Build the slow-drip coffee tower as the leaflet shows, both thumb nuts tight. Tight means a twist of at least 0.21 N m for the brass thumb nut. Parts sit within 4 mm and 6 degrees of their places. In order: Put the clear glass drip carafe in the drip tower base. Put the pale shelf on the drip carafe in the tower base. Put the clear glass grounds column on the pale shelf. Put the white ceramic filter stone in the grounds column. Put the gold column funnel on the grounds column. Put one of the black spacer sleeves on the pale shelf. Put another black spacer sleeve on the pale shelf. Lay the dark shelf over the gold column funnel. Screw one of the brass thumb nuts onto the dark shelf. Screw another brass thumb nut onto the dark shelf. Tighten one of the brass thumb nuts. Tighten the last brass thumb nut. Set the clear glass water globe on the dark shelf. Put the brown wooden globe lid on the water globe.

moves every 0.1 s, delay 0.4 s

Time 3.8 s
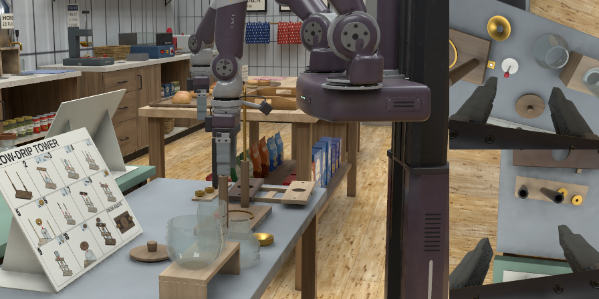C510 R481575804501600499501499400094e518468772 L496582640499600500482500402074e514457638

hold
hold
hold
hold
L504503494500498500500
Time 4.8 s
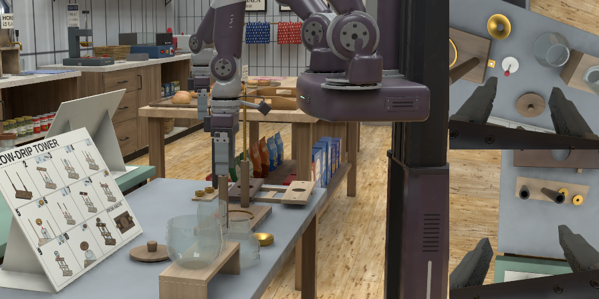C510 R482575804501600499501499400094e518468772 L498583638499600500484500401074e513458636

L510526479500489500500e484525478
L506525486500491501500e486524485
L504520493500495501500
L502513497
L501507499
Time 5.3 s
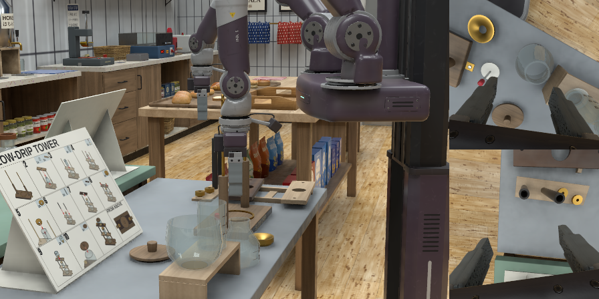C510 R482575804501600499501499400094e518468772 L504593625500600500503500400074e507468624

L501502500
hold
hold
hold
hold
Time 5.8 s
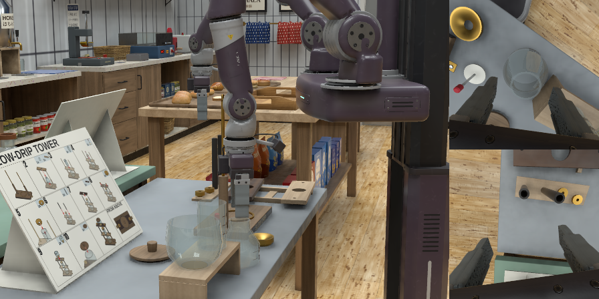C510 R482575804501600499501499400094e518468772 L505601622499600500509500400074e504475621

L500505498500499500500
L500510497
L500512497
L501512498
L501511499
L501509499
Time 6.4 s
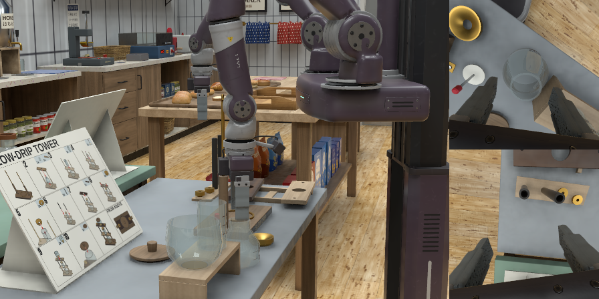C510 R482575804501600499501499400094e518468772 L504604622499600500510500400074e503477621

L501505499
hold
hold
L501500499500500500465
hold
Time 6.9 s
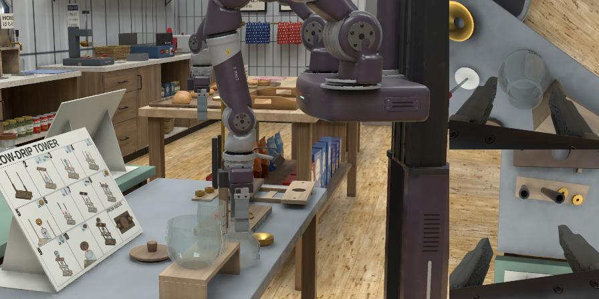C510 R482575804501600499501499400094e518468772 L504609621499600500510500400074e501482620

hold
hold
L501498500
L501495500
L500492500
L500490499
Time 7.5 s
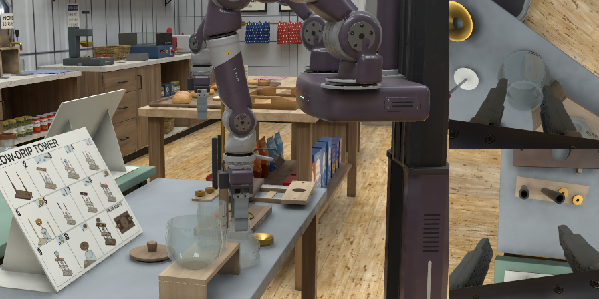C510 R482575804501600499501499400094e518468772 L504609621499600500510500400047e501483620

L501490499
L501493499
hold
hold
hold
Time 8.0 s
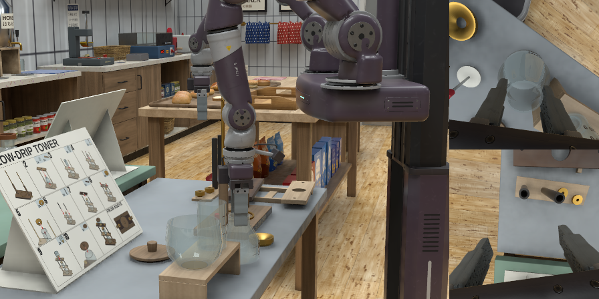C510 R482575804501600499501499400094e518468772 L504606621499600500510500400047e502479621

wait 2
R501495499e499495501 L501495500e500496501
R501488499e498489501 L501488500e500489501
R501481500e499482500 L501481499e500482501
R501476500e499478500 L501476499e500477500
R501470499e500474499 L501471499e501472501
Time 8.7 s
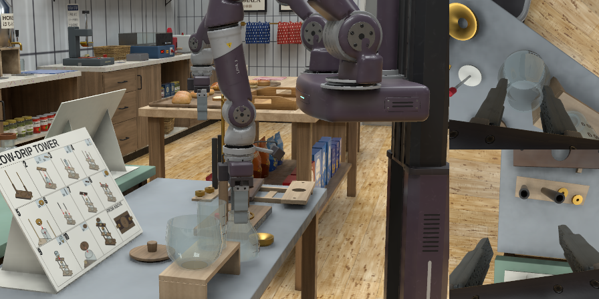C510 R482574804501600499501499400094e518467772 L504604621499600500510500400047e503478621

R501470499e500474499 L501471499e502471501
R501474499e500476500 L501474499e501474501
R501476499e499478500 L501476500e500477501
R501477499e499479500 L501477500e499478501
R501477499e500479500 L501477499e500478501
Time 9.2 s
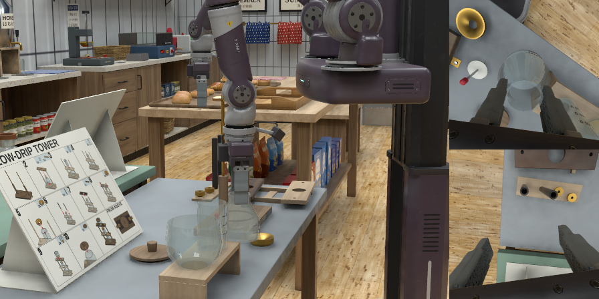C510 R482561804501600499501499400094e518455771 L504592621499600500510500400047e503465621

R501478499e499480500 L501479499e500479500
R501480499e499481501 L501480499e499481501
R501484499e498483502 L501484499e497485500
R501490500e498490501 L501490500e497492500
hold
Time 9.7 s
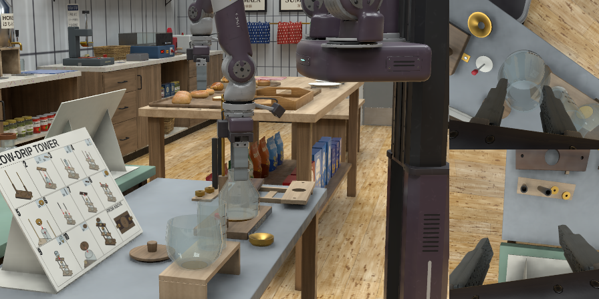C510 R481549804501600499501499400094e518443771 L504580621499600500510500400047e503453621

hold
hold
hold
L501499500
L503500507500501500500
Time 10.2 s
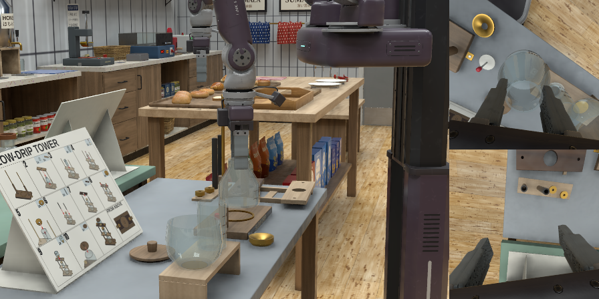C510 R481545804501600499501499400094e518438772 L504575622499600500510500400047e502449621

R501499499 L506501516500502500500
L510502527500504500500
L513504536500505500500
L516505544500506500500
L518505549501507500500
L519505551502508500500
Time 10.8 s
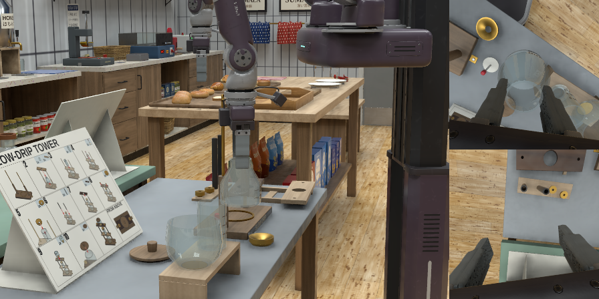C510 R481545804501600499501499400094e518438772 L506576628499600500507500400047e502450628

L518506551502507500500
L515507551501507500500
L511507552501507500500
L505507552501507500500
L498509551502507500500
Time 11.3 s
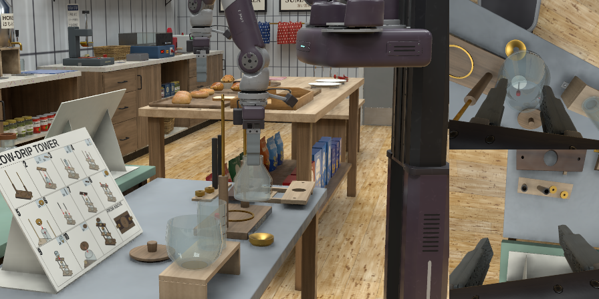C510 R481545804501600499501499400094e518438772 L515580655499600499495499400047e506454659

L488511549502507500500
L479514545501507500500
L475517538501507500500
L475520530501506500500
L479522521501505501500
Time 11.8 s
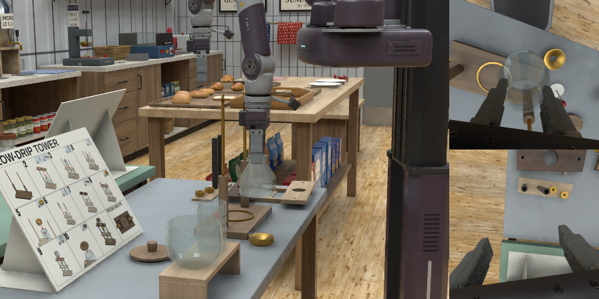C510 R482545804501600499501499400094e518438771 L516585683499600500482500402047e517459681

L485522512501504501500
L491518506501503501500
L496514503
L499507500
hold
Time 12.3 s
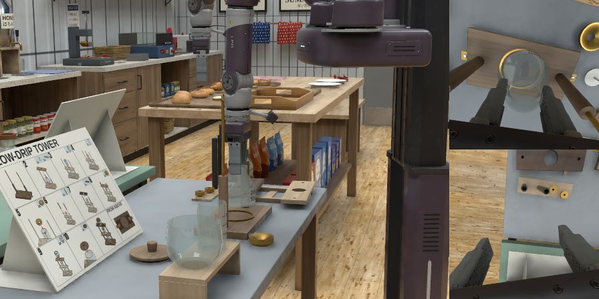C510 R481545804501600499501499400094e518438771 L505597697500600500472500404047e515472686

hold
L501499499
hold
L502502500
L502504500
L502506500
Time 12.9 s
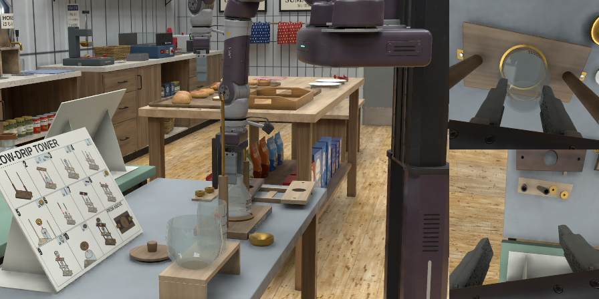C510 R481545804501600499501499400094e518438772 L503601698499600501471501404047e515476686

L502506500
L501503499
hold
hold
L501499499
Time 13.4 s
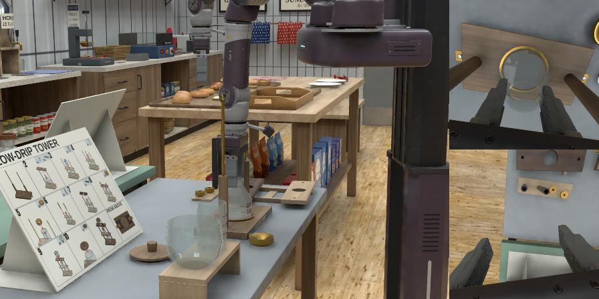C510 R481545804501600499501499400094e518438771 L504604698499600501471501404047e515479686

hold
hold
hold
L501499499500500500519
hold
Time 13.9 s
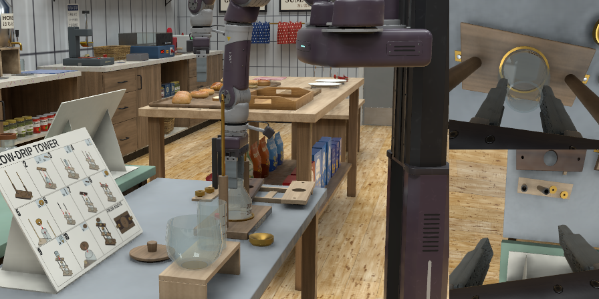C510 R481545804501600499501499400094e518438771 L504604698499600501471501404047e515479686

hold
hold
R503500498500501500500 L501496499
R508504495500504500500 L501489499
R515510492500508500500 L500483499
R522516489500513500500 L499481499
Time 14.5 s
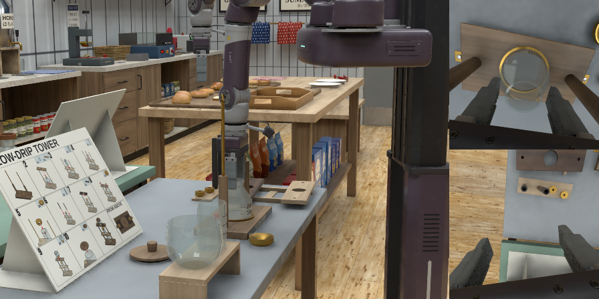C510 R481545804501600499501499400094e518438771 L504604698499600501471501404066e515479686

R528521487500518500500 L497481499500499500500
R534526484500522500500 L495481499500498500500
R538528482500524500500 L490478499500497500500
R540529480500524500500 L482472498500495500500
R541529480501525500500 L475467495500494500500
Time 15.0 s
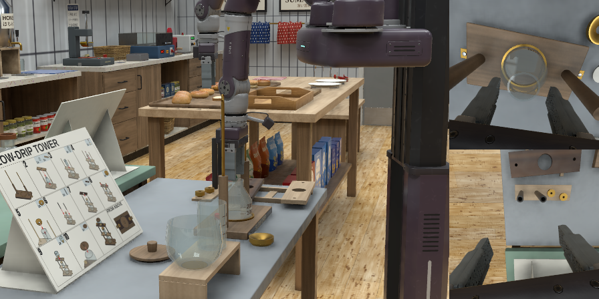C510 R490553800501600499482499402094e520439772 L503596698499600501471501404066e515471686

R541529480501525500500 L470464490500493500500
R542529480500525500500 L468464484499492500500
R541529480500525500500 L472467476499492500500
R541530481500525500490 L477471468499491500500
R540530481500525500500 L484476459500490500500
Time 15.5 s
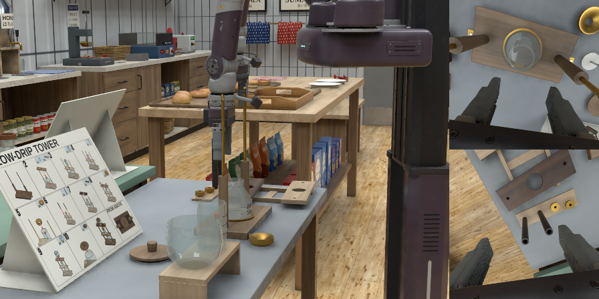C510 R511569790500600499440500420094e524444776 L492581696499600501480501402066e512458679

R540531481500525500500 L491480453500490500500
R539532481501525500500 L497485450499490500500
R536532483501523500500 L502489450499489500500
R531528486501520500500 L505493456499490500500
R526525489501517500500 L506496461499491500500
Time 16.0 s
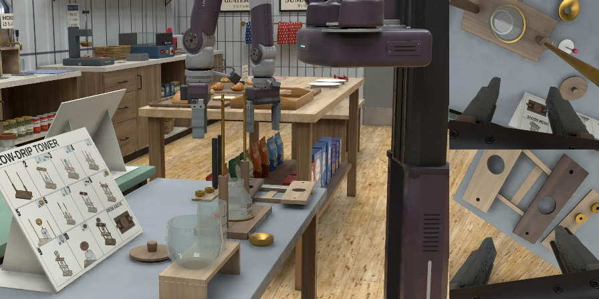C510 R532586781500600499410500456084e531458783 L481566678499600501497501400066e507445664

R523525489500517499500 L506498461499491500514
R524531488500520499500e540526450 L508498454499488500500e497498486
R525535488501521500500 L510500447500486499500
R523535487501522500500 L511502443501485499500
R515527489500516500500 L512505443500485500500
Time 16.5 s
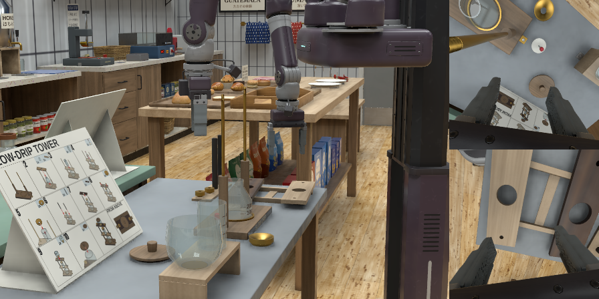C510 R548601773500600499400500493084e542476789 L482563655498600501515501401066e505440649

R506521496500508500500 L511508445499484500500
R502515500501503500500 L510510447499483500500
L509513447499482500500
L507518447499482500500
R501499499 L506523449499482500500
